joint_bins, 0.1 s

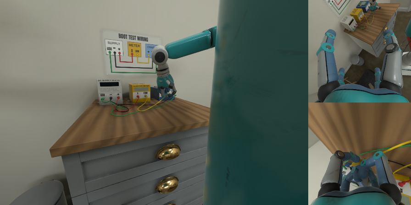R joints 67 105 -74 116 76 -87 30, 354 -584 60, 0 -46 -89, 100 -1 0, 5, tips 0 -8 111, 8 0 74, 0 10 111, -4 0 74. L joints 87 58 -15 105 -68 86 -65, 384 127 428, 26 -79 -55, -87 -45 23, 126, tips 0 73 123, 73 0 123, 0 -73 123, -73 0 123. Torso joints 405. Base. Head -58 13. Camera 126 -79 154, 52 -83 -23, -85 -53 0

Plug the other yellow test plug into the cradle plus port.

124 133 126 124 125 145 101 0 128 128 128 128 128 128 128 128 128 128 128 128 128 128 128 128 128 128 128 255 128 128 128 128 128 128 128 128 128 128 128 128 128 128 128 128 128 128
